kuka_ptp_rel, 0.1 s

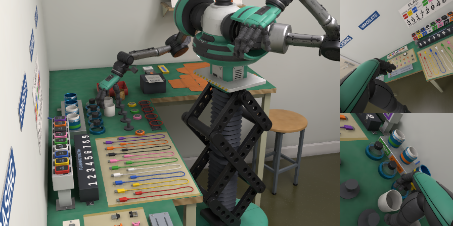R joints -16 46 3 119 38 -57 10, 403 -315 855, -1 -1 -100, 98 18 -1, 64, tips 15 7 124, 24 86 125, 6 87 125, -10 40 66, -21 39 60. L joints 97 123 -50 119 111 -92 3, 236 476 1279, 0 0 -100, -100 0 0, 96, tips 15 12 123, 21 -106 124, 4 -106 125, -13 -107 122, -28 -104 102. Torso joints 329. Base. Camera 1070 1506 1634, -44 -81 -39, -88 47 0

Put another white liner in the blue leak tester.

R: PTP_REL {A1 -0.08, A2 0.01, A3 0.05, A4 0.00, A5 0.03, A6 0.06, A7 -0.03}
R: GRIP(64.7)
